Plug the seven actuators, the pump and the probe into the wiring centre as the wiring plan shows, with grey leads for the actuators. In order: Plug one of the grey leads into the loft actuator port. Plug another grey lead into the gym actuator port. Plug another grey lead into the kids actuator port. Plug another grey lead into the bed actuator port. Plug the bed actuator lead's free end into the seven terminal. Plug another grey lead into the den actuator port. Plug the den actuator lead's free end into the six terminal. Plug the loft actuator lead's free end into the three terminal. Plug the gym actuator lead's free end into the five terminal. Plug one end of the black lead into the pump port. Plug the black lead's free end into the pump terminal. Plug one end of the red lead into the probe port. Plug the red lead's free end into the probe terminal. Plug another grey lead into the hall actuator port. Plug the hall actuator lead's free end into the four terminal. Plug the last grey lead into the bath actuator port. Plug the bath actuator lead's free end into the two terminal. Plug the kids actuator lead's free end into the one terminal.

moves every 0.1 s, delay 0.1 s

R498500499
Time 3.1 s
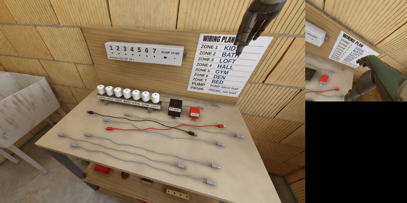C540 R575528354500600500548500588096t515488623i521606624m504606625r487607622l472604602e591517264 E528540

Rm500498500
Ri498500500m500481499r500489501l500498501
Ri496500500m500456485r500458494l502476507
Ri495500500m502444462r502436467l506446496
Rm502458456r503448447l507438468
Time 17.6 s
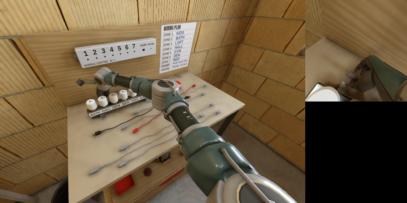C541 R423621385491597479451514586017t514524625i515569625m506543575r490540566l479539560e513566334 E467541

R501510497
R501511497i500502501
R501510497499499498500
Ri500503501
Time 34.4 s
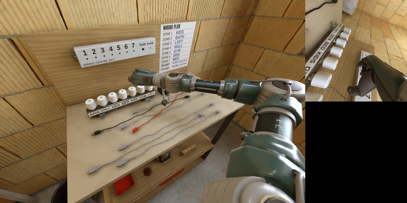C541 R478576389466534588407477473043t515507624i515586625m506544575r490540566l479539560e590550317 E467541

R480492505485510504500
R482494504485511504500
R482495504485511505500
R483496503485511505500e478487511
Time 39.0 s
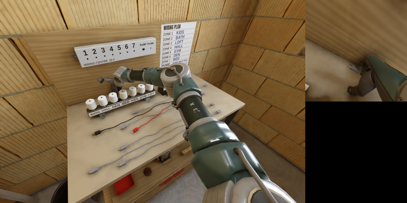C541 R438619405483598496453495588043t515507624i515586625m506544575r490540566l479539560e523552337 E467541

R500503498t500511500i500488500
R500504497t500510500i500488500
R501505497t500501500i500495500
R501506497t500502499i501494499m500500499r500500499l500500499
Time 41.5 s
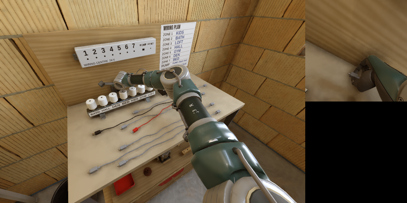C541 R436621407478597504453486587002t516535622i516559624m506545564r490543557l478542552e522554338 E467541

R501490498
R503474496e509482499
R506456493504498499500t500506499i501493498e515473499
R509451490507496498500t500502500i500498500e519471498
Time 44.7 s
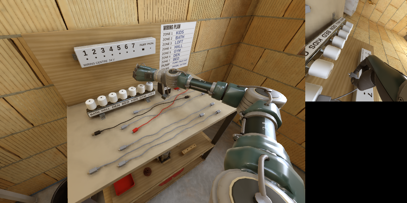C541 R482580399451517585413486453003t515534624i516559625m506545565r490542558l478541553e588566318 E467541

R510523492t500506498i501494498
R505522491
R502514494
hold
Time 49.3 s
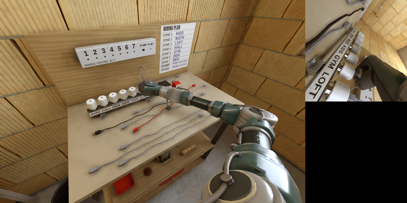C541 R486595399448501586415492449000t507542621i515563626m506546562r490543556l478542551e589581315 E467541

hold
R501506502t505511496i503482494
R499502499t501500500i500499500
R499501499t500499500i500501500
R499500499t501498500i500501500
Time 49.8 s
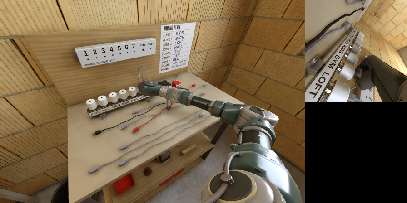C541 R485595398449503586414493450000t507541621i515565627m506546562r490543556l478542551e589580314 E467541

R498492498t501498500i500500499
R497484497t501497500i500501499
R496479496t503492502i500502499m500499504r500499502l500498502
R496481496t506490503i500501500m500500505r501497504l501497503
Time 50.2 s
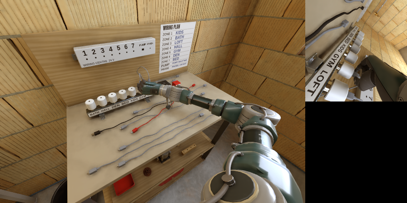C541 R484590397450503586414493450004t508536622i515567626m506545563r490543557l478541551e590577314 E467541

R498488498t507491503i500499500m500499505r500498506l501498505
Rt504496502i500498500m500498505r500499503
Rm500498505r500500502l500500503
Rm500501504r500500502
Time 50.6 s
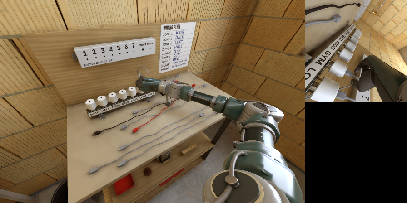C541 R484588397450503586414493450011t514528625i515566626m506543569r490540562l479539556e590576314 E467541

Rt501504500i501496500m500501504r500500504l500500503
R499499500t501507500i501493500
R498499503
Rt500506500i500493500m500500501r500500501
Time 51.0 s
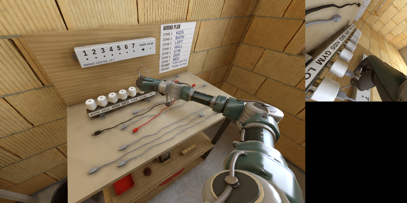C541 R484588398450503586414493450005t515533625i516562626m506544574r490540565l478539559e589576315 E467541

Rt500506500i500493500
Rt500506500i501493500
Rt500506499i501494499
R501501499t500506498i501493498
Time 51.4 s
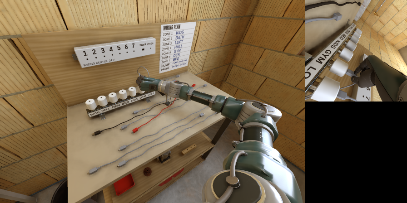C541 R484587398450503586414493450000t515538625i516556627m506544574r490540566l478539559e589576315 E467541

R502504499t501512496i502486496m500500498r500500498l501500498
R503507500t502517494i503481493m500500497r500500497
R503511500t503519493i504479492m500500497l501500497
R503514502m500500497r500500497
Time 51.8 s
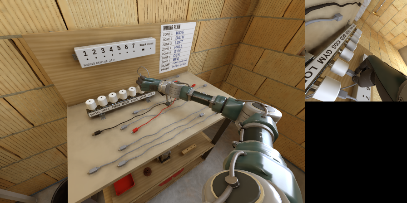C541 R484588399449503586414493450000t513540624i516555626m506544572r490540564l479539558e589577315 E467541

R503518502t504518493i504478491m500500497r500500497l501500497
R503517503m500500497
R502514503m500500497r500500497l500500498
Rm500500497l500500498
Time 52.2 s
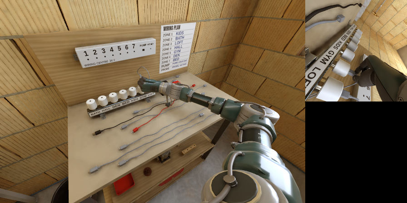C541 R485590400449502586414492449000t512543624i516557627m506544568r490540560l479539554e589578316 E467541

hold
R502512501m500500498r500500498l500500498
R500507500t504508496i503484494m500500501r500501500l500500501
R499502499t503494500i500499498m500499505r500500504l500500503
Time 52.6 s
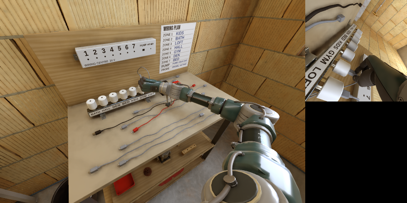C541 R485589400449502586414492449000t512543624i516557627m506544566r490540558l479539553e589578316 E467541

R499501499t503485501i500509499m500499508r500499504
Rt502484501i499512499m500498505r500500507l500500506
Rt501486501i499511499m500500502r499501504
Rt500494500i499508499m500501502l500500503
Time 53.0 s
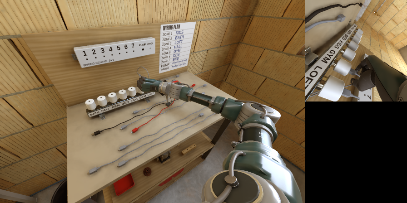C541 R485590399450504586414493450013t515527624i515567625m507542573r490540565l479539559e589577315 E467541

Rt500499500i500502500m500501501r500500501
Ri500499500m500501501
R501498496t500499500i500499500
R506494487
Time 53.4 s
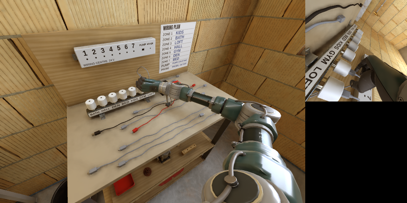C541 R485590398450503586414493450016t515526624i515569625m507544574r490540566l478539559e589577315 E467541

R512489478
R516480471
R517473468
R516465470
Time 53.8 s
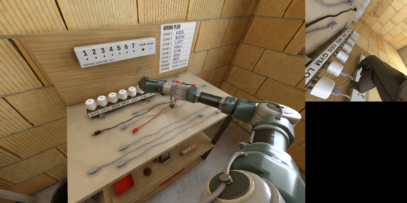C541 R491581387450503586414493450017t515525624i515569625m507544574r490540566l478539559e598569308 E467541

R513462474
R510466479
R507474484e510474487
R504486492
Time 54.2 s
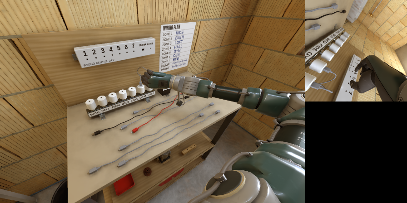C541 R495569380450504586414493450017t515525624i515569625m507544574r490540566l478539559e604554301 E467541

R501494497
hold
hold
hold
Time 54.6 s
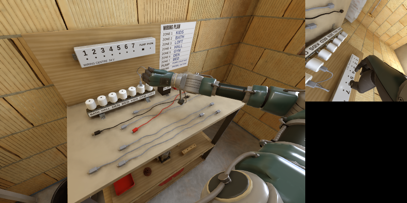C541 R496567379450503586414493450017t515525624i515569625m507544574r490540566l478539559e604553300 E467541

R500495498e500495500
R500488498e500487500
R499480499e500479500
R499475499e500475500
R499471499e500473499
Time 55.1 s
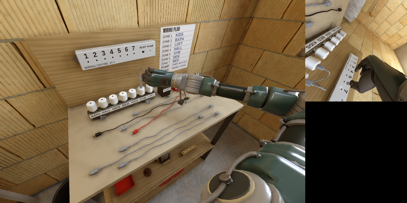C541 R496568379450503586414493450017t515525624i515569625m507544574r490540566l478539559e604552300 E467541

R500472498e500475499
R500478498e501480499
R500479499e500481500
R499477499e500478500
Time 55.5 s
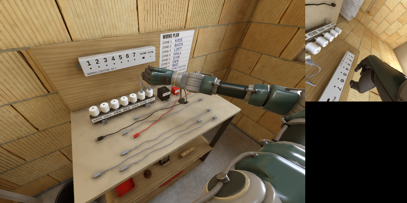C541 R496566379450503586414493450017t515525624i515569625m507544574r490540566l478539559e604553300 E467541

R499477498e500477500
R499481498e500478500
R499488498e500483500
Re500491500
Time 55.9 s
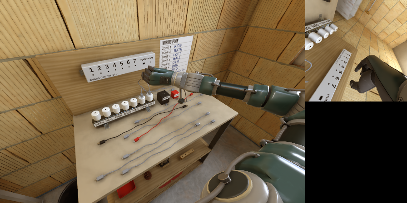C541 R496567379450503586414493450017t515525624i515569625m507544574r490540566l478539559e604552300 E467541

hold
R500499499
hold
hold
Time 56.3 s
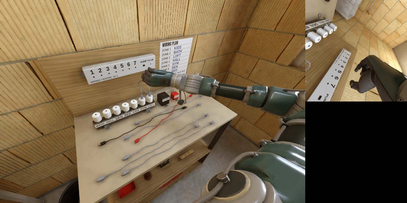C541 R496568379450503586414493450017t515525624i515569625m507544574r490540566l478539559e604553300 E467541

R497505496496503498500
R495511495492506496500
R493516494489509495500
R492519493487511495500
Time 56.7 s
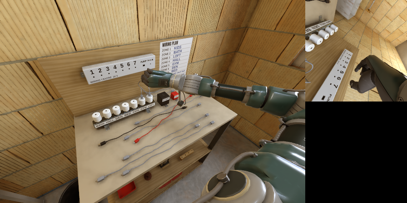C541 R494572378457514589410493457017t515525624i515569625m507544574r490540566l478539559e604554301 E467541

R491521492485511496500
R492520493485511498500
R492519494485512500500
R492518494485512502500
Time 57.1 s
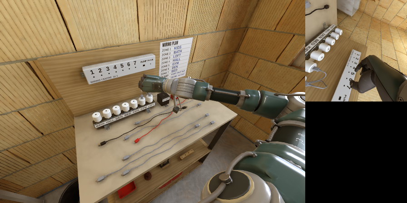C541 R492581377470532590404489472017t515525624i515569625m507544574r490540566l478539559e601561305 E467541

R493518494484511503500e492510510
R493517494484510504500e493508508
R493515495485510505500e492511508
R494518495485511505500e492516507
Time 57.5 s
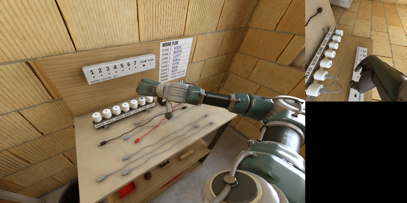C541 R490589375482551584402480491017t515525624i515569625m507544574r490540566l478539559e598567309 E467541

R494516496485511506500e491515507
R494515496485511506500
R495515496486511506500
R495516496486510506500
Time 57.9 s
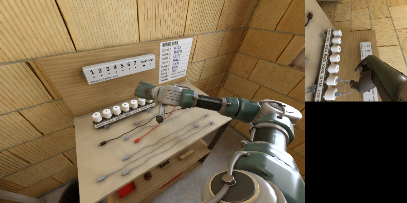C541 R488598373490569572405472515017t515525624i515569625m507544574r490540566l478539559e594573312 E467541

R495515496485510507500
R495515497485510507500
R495515497486510507500
R495515497486510507500
